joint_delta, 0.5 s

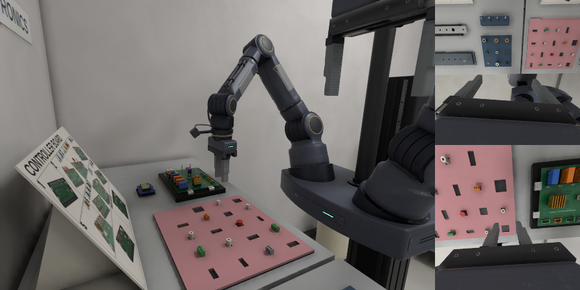R joints -6 29 10 108 -31 53 30, 426 -142 93, 0 0 -100, 10 -99 0, 36. L joints -11 4 -4 80 -20 98 4, 392 290 358, 0 0 -100, 0 -100 0, 110. Torso joints 529. Base. Camera 686 510 347, -35 -91 -21, -94 35 1

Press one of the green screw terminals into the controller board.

R342562517512503486686500 L500500500500500500500500 B500500500
